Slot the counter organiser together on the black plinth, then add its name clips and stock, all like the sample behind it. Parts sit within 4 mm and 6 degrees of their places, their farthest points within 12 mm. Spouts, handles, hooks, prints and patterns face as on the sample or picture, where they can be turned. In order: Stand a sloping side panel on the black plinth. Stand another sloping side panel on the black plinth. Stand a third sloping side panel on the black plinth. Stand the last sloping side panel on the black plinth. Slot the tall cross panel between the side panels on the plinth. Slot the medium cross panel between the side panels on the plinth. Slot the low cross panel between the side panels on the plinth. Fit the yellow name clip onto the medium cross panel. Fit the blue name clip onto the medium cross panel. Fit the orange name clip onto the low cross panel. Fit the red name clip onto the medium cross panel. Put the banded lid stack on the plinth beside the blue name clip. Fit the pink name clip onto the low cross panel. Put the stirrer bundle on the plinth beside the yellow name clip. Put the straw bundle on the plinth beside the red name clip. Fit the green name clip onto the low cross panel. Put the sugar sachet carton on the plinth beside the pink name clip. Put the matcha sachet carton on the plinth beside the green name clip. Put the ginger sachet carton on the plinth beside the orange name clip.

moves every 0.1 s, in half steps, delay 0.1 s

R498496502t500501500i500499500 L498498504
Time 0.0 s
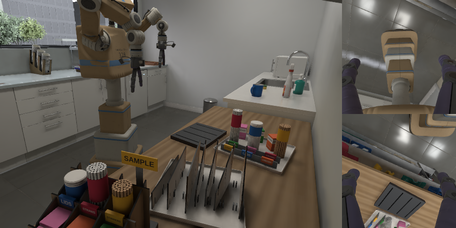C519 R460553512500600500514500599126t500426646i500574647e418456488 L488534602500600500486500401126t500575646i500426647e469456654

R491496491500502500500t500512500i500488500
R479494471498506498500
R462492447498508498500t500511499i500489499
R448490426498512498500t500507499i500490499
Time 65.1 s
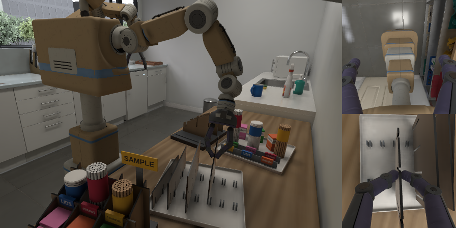C519 R541585403478588457406493535001t500492647i500510647e524478435 L449534577500600500585500447126t500575646i500426647e393456581

R496462500t500530480i500459468
R496472500
R496488500
Ri500460470
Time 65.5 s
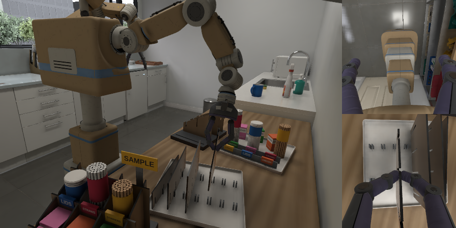C519 R540579403478588457406494535000t500494645i500508646e522473435 L448534577500600500585500447126t500575646i500426647e393456581

Rt500528482
R496494500
R496474504500504498500
R495452511500508496500
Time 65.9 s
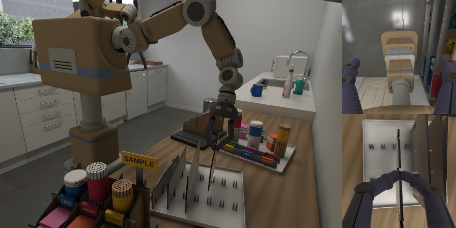C519 R540579403478588458407493535000t500494645i500508646e522473435 L449534577500600500585500447126t500575646i500426647e393456581

R493428523503514494500e474456497
R492412533505522491500
R491408539505528489500
R489414543505532489500
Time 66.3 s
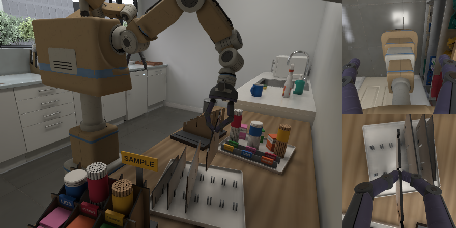C519 R540563409478590462412498547000t500494645i500508646e516462434 L448534577500600500585500447126t500575646i500426647e393456581

R488438553505536489500
R489462561505542489500
R488478565507546489500
R486488565509548489500
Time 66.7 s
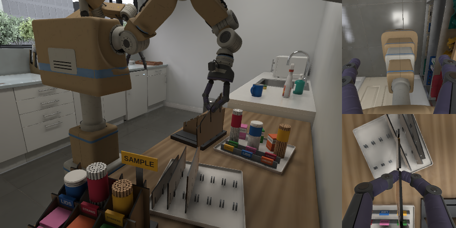C519 R538551422478593472429504570000t500494645i500508646e509454434 L449534577500600500585500447126t500575646i500426647e393456580

R486496565509548489500
R486504567507548491500
R486516567507548493500
R488526569509550495500
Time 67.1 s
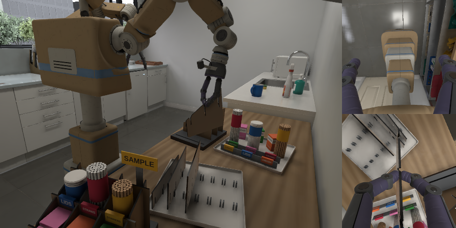C519 R536552437478596486459504591000t500494645i500508646e506455430 L448534577500600500585500447126t500575646i500426647e393456580

R488532567508550497500
R486536567508550497500
R484538567508550499500
R486538567508550501500
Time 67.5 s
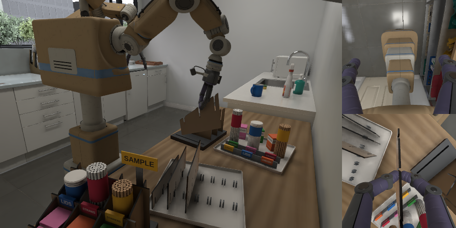C519 R533560452477597500495499600000t500494645i500508646e509463426 L449534577500600500585500447126t500575646i500426647e393456580

R486540567508550503500
R486538567508550503500
R486538567507550505500
R486538565509548507500
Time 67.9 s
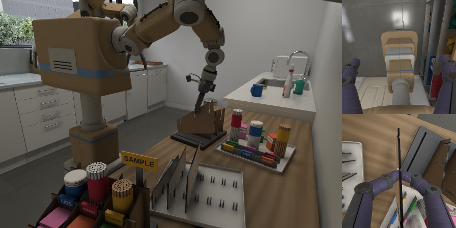C519 R531570468477596514533495594000t500494645i500508646e513473423 L449534577500600500585500447126t500575646i500426647e393456580

R487540563509544507500
R489540557507542507500
R491542541505530507500
R493538521504516504500
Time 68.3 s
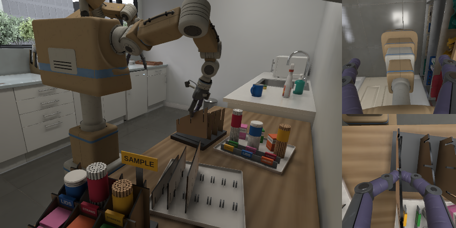C519 R529579482478594526562493578000t500494645i500508646e518481425 L449534577500600500585500447126t500575646i500426647e393456581

R495520507502508500500
R496502500
hold
hold
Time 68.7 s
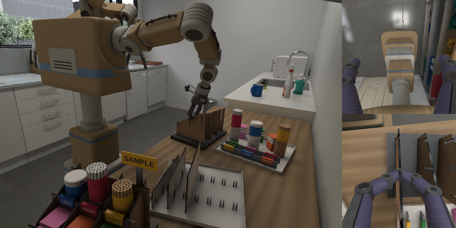C519 R529584483478594528566493575000t500494645i500508646e520484426 L449534577500600500585500447126t500575646i500426647e393456581

hold
hold
R500498498502498502500
R500498498502498504500
R498498500502498504500
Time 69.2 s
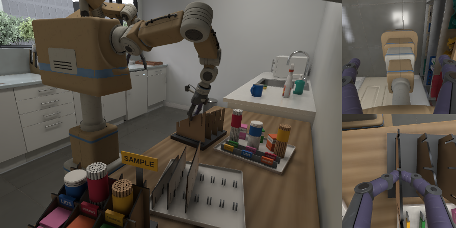C519 R529584483478593528565493575000t500494645i500508646e520484426 L449534577500600500585500447126t500575646i500426647e393456580

hold
hold
hold
R496502500
